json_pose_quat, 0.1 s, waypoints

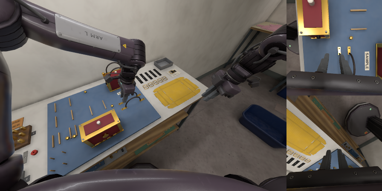R 436 -303 215, 3 34 -94, -100 9 0, 17. L 471 107 161, -9 26 -96, 91 42 3, 28. Base. Head 0 50. Camera 133 -2 588, 64 0 -77, 0 -100 0
{"right": {"position": [0.436, -0.303, 0.215], "rotation": [0.127, -0.666, 0.726, 0.117], "gripper": 0.017}, "left": {"position": [0.471, 0.107, 0.161], "rotation": [0.110, -0.533, -0.834, -0.085], "gripper": 0.028}, "base": [0.000, 0.000, 0.000], "head": [0.001, 0.872]}

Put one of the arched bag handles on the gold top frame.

{"right": {"position": [0.436, -0.302, 0.215], "rotation": [0.128, -0.667, 0.724, 0.117]}, "left": {"position": [0.495, 0.090, 0.157], "rotation": [0.095, -0.518, -0.848, -0.068]}, "base": [0.000, 0.000, -0.001]}
